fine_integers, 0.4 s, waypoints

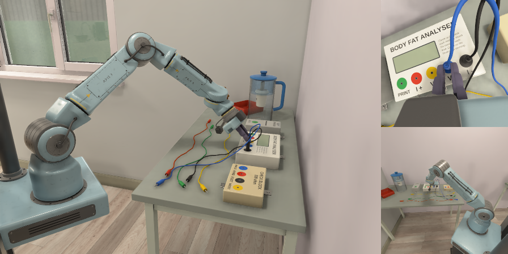R 703 -176 865, 34 -61 -71, -87 -49 1, 11. Base. Camera -16 -880 1268, 51 78 -35, 84 -55 0
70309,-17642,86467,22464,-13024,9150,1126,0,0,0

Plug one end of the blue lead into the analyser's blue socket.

70326,-17634,85919,22469,-13010,9146,31,13,-2,5
